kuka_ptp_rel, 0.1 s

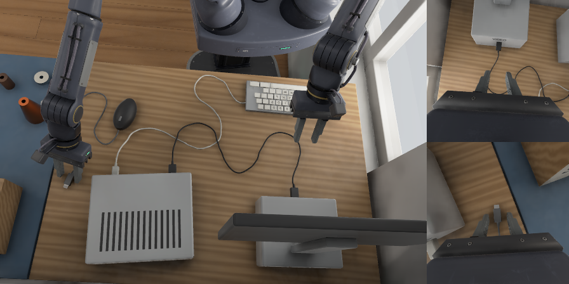R joints 55 45 22 66 -36 33 1, 537 -638 799, 42 -21 -88, -46 -89 0, 40. L joints -38 40 -9 87 -32 40 39, 560 -26 944, 46 -9 -88, -18 -98 0, 35. Torso joints 437. Camera 821 -360 1691, -34 13 -93, 15 99 8

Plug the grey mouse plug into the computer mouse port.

R: PTP_REL {A1 -0.08, A2 0.16, A3 0.00, A4 -0.24, A5 0.03, A6 0.20, A7 -0.07}
R: GRIP(0.0)
